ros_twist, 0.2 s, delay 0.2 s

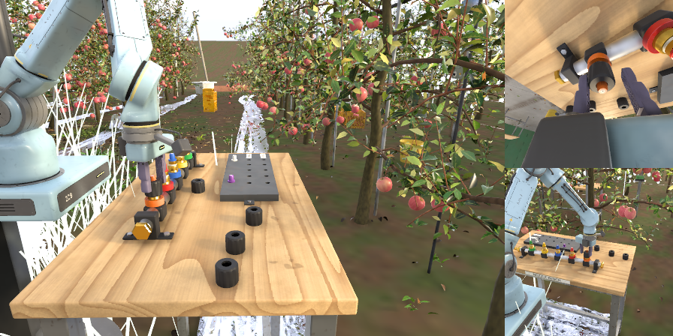R 445 -224 941, 0 0 -100, 29 96 0, 43. Camera 638 -800 1155, 1 95 -30, 100 -1 0

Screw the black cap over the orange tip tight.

twist: {linear: {x: 0.018, y: -0.014, z: 0.000}, angular: {x: 0.00, y: 0.00, z: 0.96}}
gripper: {position: 0.043}
